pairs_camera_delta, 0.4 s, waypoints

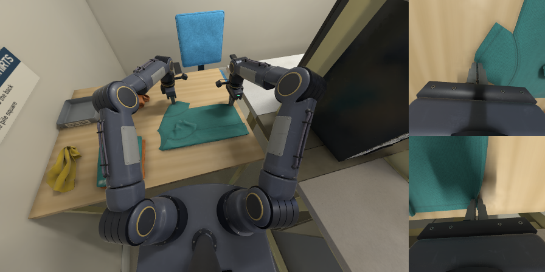R 154 -190 789, 0 53 85, -26 -82 51, 5. L -180 -200 796, 0 53 85, 25 82 -51, 2. Base. Head -5 58. Camera 585, 0 -53 -85

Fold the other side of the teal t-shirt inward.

R: position x=+1 y=-2 z=-6 rotation rx=-0.4 ry=-0.1 rz=+0.1 grip=+2 | L: position x=+1 y=-8 z=-19 rotation rx=-0.6 ry=+0.0 rz=+0.0 grip=-2 | base forward=+0 left=-1 turn_left=+0.0 | head pan=-0.2 tilt=-0.1
